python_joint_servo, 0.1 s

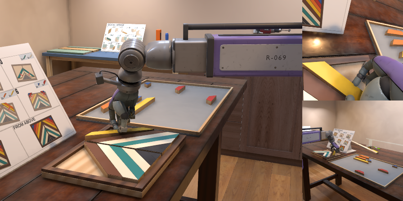R joints -15 89 59 -18 -78 66, 620 118 34, -17 22 -96, 65 -71 -28, 3, tips 18 30 105, 19 64 105, 7 32 69, -8 28 64, -17 31 57. Torso joints 680. Base. Camera 227 983 392, 32 -91 -27, -94 -33 1
arm.servo_j([-0.265, 1.549, 0.059, -0.318, -1.365, 1.144])
arm.gripper.move(0.003)
arm.move_thumb(0.018, 0.030, 0.105)
arm.move_index(0.019, 0.064, 0.105)
arm.move_middle(0.007, 0.032, 0.069)
arm.move_ring(-0.008, 0.028, 0.064)
arm.move_little(-0.017, 0.031, 0.057)
torso.move(0.680)
base.move(0.000, 0.000, 0.000)

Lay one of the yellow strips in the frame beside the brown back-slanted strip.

arm.servo_j([-0.263, 1.547, 0.053, -0.318, -1.363, 1.143])
arm.gripper.move(0.000)
arm.move_thumb(0.018, 0.038, 0.099)
arm.move_index(0.020, 0.056, 0.102)
arm.move_middle(0.007, 0.033, 0.069)
arm.move_ring(-0.008, 0.028, 0.063)
arm.move_little(-0.016, 0.030, 0.058)
